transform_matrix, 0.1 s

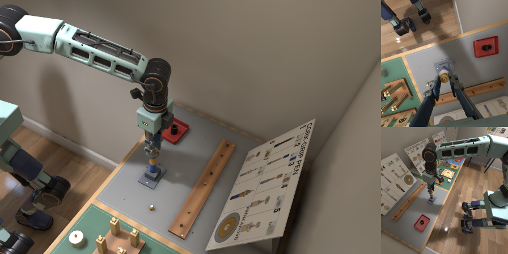R 617 117 156, 0 0 -100, 21 98 0, 24. Base. Camera 828 -483 963, -12 66 -74, 95 29 11
matrix: -0.979 0.206 0.004 0.617 0.206 0.979 0.002 0.117 -0.003 0.003 -1.000 0.156; gripper: 0.024
base: 0.000 0.000 0.000

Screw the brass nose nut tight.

matrix: -0.758 0.653 0.002 0.617 0.653 0.758 0.009 0.117 0.004 0.008 -1.000 0.155; gripper: 0.013
